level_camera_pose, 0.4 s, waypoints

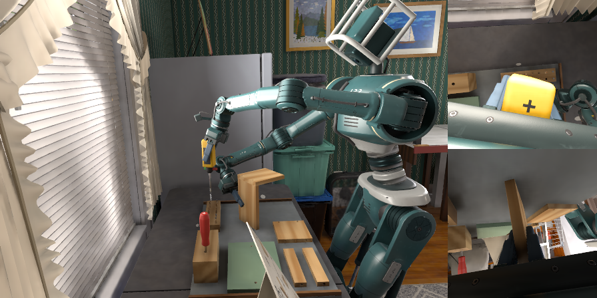R 58 517 1216, 42 59 -69, 86 0 52, 15. L -73 314 1200, -37 92 12, 30 0 95, 42. Base. Camera 1351, -1 23 97, 100 4 0
R515629554542559431586500552015 L482578550463592512530500595042 B500500500

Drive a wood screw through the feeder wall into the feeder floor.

R515629554542558431586500552000 L507555543464593511528500596032
